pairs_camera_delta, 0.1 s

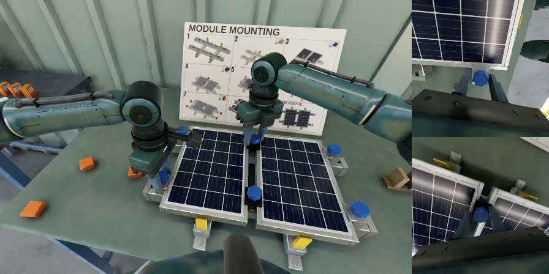R 142 3 562, 1 73 68, 93 -27 27, 37. L -107 97 463, -1 73 68, -33 64 -70, 39. Base. Head 8 43. Camera 509, 0 -73 -68

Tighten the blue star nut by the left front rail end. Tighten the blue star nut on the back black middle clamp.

R: position x=+0 y=-1 z=+0 rotation rx=-0.2 ry=-5.2 rz=-4.8 grip=-37 | L: position x=+0 y=+0 z=+0 rotation rx=+0.5 ry=-5.5 rz=-5.1 grip=-39 | base forward=+0 left=+0 turn_left=+0.0
